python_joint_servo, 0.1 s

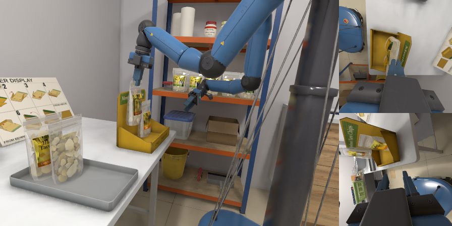R joints 42 -8 97 53 -98 -28, 397 -268 902, 42 68 -60, 0 -66 -75, 40. L joints -17 25 95 -3 -111 105, 579 73 1040, 17 1 -99, 98 -2 17, 2. Torso joints 781. Base. Camera 235 842 1092, 23 -95 -21, -97 -25 8
right.servo_j([0.741, -0.141, 1.687, 0.918, -1.706, -0.486])
right.gripper.move(0.040)
left.servo_j([-0.303, 0.443, 1.651, -0.061, -1.929, 1.833])
left.gripper.move(0.002)
torso.move(0.781)
base.move(0.000, 0.000, 0.000)

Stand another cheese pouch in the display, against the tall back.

left.servo_j([-0.328, 0.454, 1.631, -0.062, -1.919, 1.857])
left.gripper.move(0.000)
